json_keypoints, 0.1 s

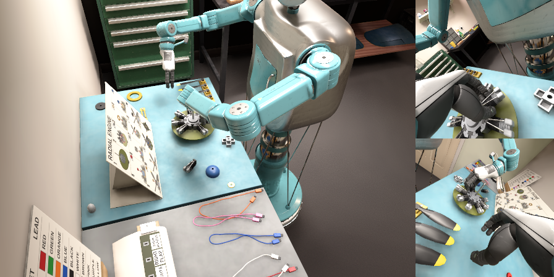R 455 -241 112, 0 0 -100, 26 97 0, 52, tips 15 13 124, 21 80 126, 4 80 125. L 363 -2 70, -10 4 -99, 46 89 -1, 21, tips 16 -26 125, 22 -63 126, 5 -63 124. Base. Camera 627 930 962, -20 -66 -72, -96 27 2
{"right": {"points": [454.6, -241.2, 232.4, 445.5, -275.9, 112.4, 464.2, -206.6, 112.4], "thumb": [15.3, 13.5, 124.1], "index": [21.3, 80.2, 125.6], "middle": [3.6, 80.5, 125.2]}, "left": {"points": [374.3, -6.8, 189.5, 372.1, 16.7, 70.1, 353.0, -20.1, 70.4], "thumb": [15.6, -26.3, 124.6], "index": [21.9, -62.9, 126.0], "middle": [4.8, -62.6, 123.8]}, "base": [0.0, 0.0, 0.000]}

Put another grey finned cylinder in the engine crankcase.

{"right": {"points": [454.9, -241.2, 232.4, 445.7, -275.9, 112.4, 464.5, -206.6, 112.4], "thumb": [15.2, 13.9, 124.0], "index": [21.2, 80.8, 125.8], "middle": [3.6, 79.8, 125.1]}, "left": {"points": [374.5, -6.1, 187.9, 373.5, 19.9, 68.5, 352.1, -21.2, 68.7], "thumb": [15.6, -24.1, 124.5], "index": [21.9, -66.2, 125.8], "middle": [4.8, -66.9, 124.8]}}
